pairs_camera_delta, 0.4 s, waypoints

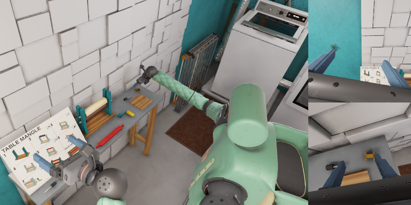R -127 -151 1940, -52 35 78, 62 -47 63, 68. L -286 134 713, -84 -39 39, 51 -31 80, 110. Base. Camera 2090, 11 -73 -67

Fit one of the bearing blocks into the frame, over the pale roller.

R: position x=+16 y=+3 z=+34 rotation rx=-0.4 ry=+4.7 rz=+3.4 | L: position x=+0 y=+0 z=+0 rotation rx=+0.1 ry=+0.0 rz=+0.0 | base forward=+0 left=+0 turn_left=+0.0
